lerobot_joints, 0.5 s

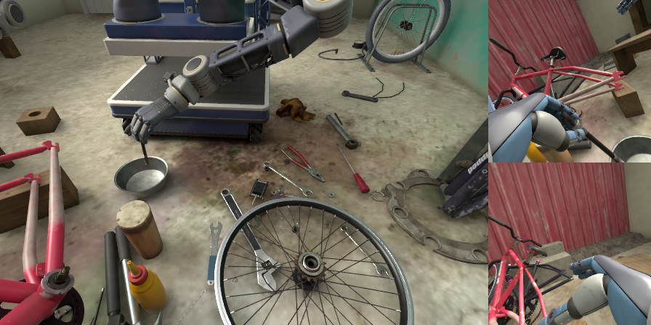R joints 60 51 -10 127 -71 -83 73, 535 -417 411, 68 61 -41, 71 -69 15, 81, tips 13 -10 103, 18 89 104, 3 90 105, -11 90 102. L joints 53 98 49 131 -20 -35 -61, 570 -35 237, 9 -52 -85, -83 43 -35, 11, tips 12 -26 104, 18 -51 106, 3 -48 105, -10 -45 102. Torso joints 37. Camera 1055 269 598, -74 -6 -67, -8 100 -1
{"right_j1.pos": 59.7, "right_j2.pos": 50.8, "right_j3.pos": -9.8, "right_j4.pos": 127.0, "right_j5.pos": -71.1, "right_j6.pos": -82.7, "right_j7.pos": 73.1, "right_grip.pos": 100, "right_thumb_x.pos": 12.5, "right_thumb_y.pos": -10.3, "right_thumb_z.pos": 103.3, "right_index_x.pos": 17.8, "right_index_y.pos": 89.0, "right_index_z.pos": 104.3, "right_middle_x.pos": 3.3, "right_middle_y.pos": 89.6, "right_middle_z.pos": 105.3, "right_ring_x.pos": -10.6, "right_ring_y.pos": 89.9, "right_ring_z.pos": 102.2, "left_j1.pos": 53.1, "left_j2.pos": 98.1, "left_j3.pos": 49.0, "left_j4.pos": 131.0, "left_j5.pos": -19.9, "left_j6.pos": -35.2, "left_j7.pos": -61.4, "left_grip.pos": 13, "left_thumb_x.pos": 12.1, "left_thumb_y.pos": -26.4, "left_thumb_z.pos": 104.1, "left_index_x.pos": 17.8, "left_index_y.pos": -51.5, "left_index_z.pos": 105.5, "left_middle_x.pos": 3.0, "left_middle_y.pos": -48.1, "left_middle_z.pos": 105.1, "left_ring_x.pos": -10.4, "left_ring_y.pos": -44.6, "left_ring_z.pos": 102.4, "t1.pos": 37.0}

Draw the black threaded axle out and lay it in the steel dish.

{"right_j1.pos": 59.7, "right_j2.pos": 50.7, "right_j3.pos": -9.8, "right_j4.pos": 127.0, "right_j5.pos": -71.2, "right_j6.pos": -82.7, "right_j7.pos": 73.2, "right_grip.pos": 100, "right_thumb_x.pos": 12.5, "right_thumb_y.pos": -10.3, "right_thumb_z.pos": 103.3, "right_index_x.pos": 17.8, "right_index_y.pos": 89.0, "right_index_z.pos": 104.3, "right_middle_x.pos": 3.3, "right_middle_y.pos": 89.6, "right_middle_z.pos": 105.3, "right_ring_x.pos": -10.6, "right_ring_y.pos": 89.9, "right_ring_z.pos": 102.2, "left_j1.pos": 50.9, "left_j2.pos": 103.7, "left_j3.pos": 48.2, "left_j4.pos": 129.5, "left_j5.pos": -23.7, "left_j6.pos": -35.3, "left_j7.pos": -61.4, "left_grip.pos": 0, "left_thumb_x.pos": 15.1, "left_thumb_y.pos": -37.4, "left_thumb_z.pos": 101.1, "left_index_x.pos": 17.0, "left_index_y.pos": -42.0, "left_index_z.pos": 102.5, "left_middle_x.pos": 3.3, "left_middle_y.pos": -45.9, "left_middle_z.pos": 104.1, "left_ring_x.pos": -10.4, "left_ring_y.pos": -44.5, "left_ring_z.pos": 102.4, "t1.pos": 36.0}
